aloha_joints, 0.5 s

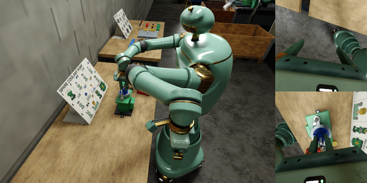R joints 89 1 -82 81 -140 118 132, 467 54 188, 0 0 -100, 100 -7 0, 22. L joints 111 14 68 109 25 129 5, 205 580 360, 0 0 -100, 0 -100 0, 110. Torso joints 319. Base. Camera 299 899 853, 7 -78 -63, -99 -10 2
[1.932, 0.246, 1.187, 1.910, 0.432, 2.258, 0.092, 1.00, 1.546, 0.025, -1.433, 1.408, -2.451, 2.060, 2.303, 0.20, 0.319, 0.000, 0.000, 0.000]

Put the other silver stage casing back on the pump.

[1.933, 0.246, 1.187, 1.910, 0.432, 2.259, 0.092, 1.00, 1.547, 0.023, -1.433, 1.407, -2.451, 2.060, 2.304, 0.38, 0.319, 0.000, 0.000, 0.000]
